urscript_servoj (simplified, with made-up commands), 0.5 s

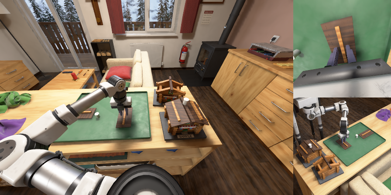R joints -77 93 83 118 84 94 -43, 646 134 45, 0 0 -100, 3 -100 0, 25. Torso joints 530. Base. Camera 254 -1 529, 74 -1 -67, -2 -100 0
servoj([-1.3523, 1.6284, 1.4501, 2.0623, 1.4638, 1.6480, -0.7517])
rq_move(197)
set_torso([0.530])
set_base([0.000, 0.000, 0.0000])

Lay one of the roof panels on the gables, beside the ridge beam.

servoj([-1.3529, 1.6100, 1.4840, 2.0672, 1.4956, 1.6268, -0.7522])
rq_move(241)
set_base([0.000, 0.000, -0.0001])
